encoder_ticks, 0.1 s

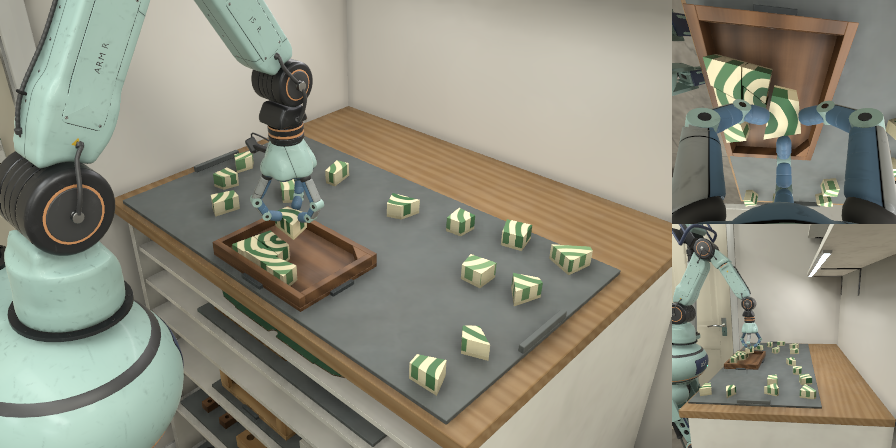R joints -1 18 126 -2 31 27, 382 1 965, 0 -1 -100, 91 -42 0, 35, tips 0 -26 133, 22 13 133, -21 12 132. Torso joints 313. Base. Camera -277 -825 1592, 58 63 -52, 72 -69 -3
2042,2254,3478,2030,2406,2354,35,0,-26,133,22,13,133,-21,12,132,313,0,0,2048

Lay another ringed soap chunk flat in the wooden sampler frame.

2035,2260,3481,2045,2396,2391,21,0,-19,129,12,6,127,-11,7,127,313,0,0,2048
